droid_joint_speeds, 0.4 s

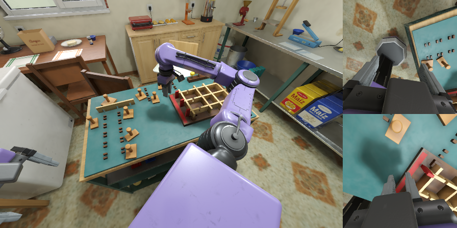R joints 105 89 87 112 -40 -126 59, 415 -436 130, -1 0 -100, 15 -99 0, 26. L joints 159 33 52 116 -9 -95 116, 370 110 251, 0 0 -100, 48 -88 0, 94. Torso joints 671. Base. Head -52 52. Camera 96 -60 560, 38 -49 -78, -79 -61 0

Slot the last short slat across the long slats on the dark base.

[-0.08, -0.72, -0.04, -0.53, -0.09, 0.20, -0.59, 0.72, 0.00, 0.00, 0.00, 0.00, 0.00, 0.00, 0.00, 0.00, 0.000, 0.000, 0.000, 0.000, 0.00, 0.00]
